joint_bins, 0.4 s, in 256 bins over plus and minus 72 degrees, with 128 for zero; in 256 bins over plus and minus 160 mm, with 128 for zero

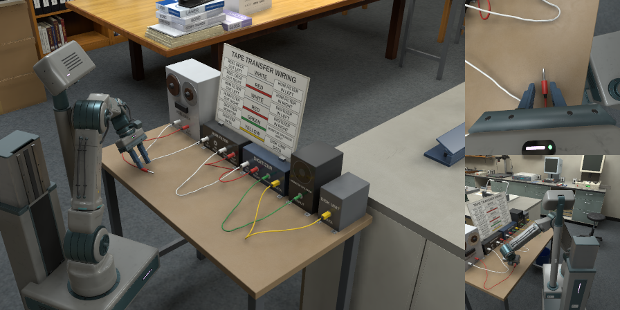R joints -103 20 12 100 -30 79 133, -14 439 34, 50 -6 -87, -13 -99 -1, 31. Torso joints 293. Base. Camera 976 -922 1086, -36 77 -53, 91 41 -1

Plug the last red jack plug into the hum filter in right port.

128 129 128 130 128 126 130 71 128 128 128 128
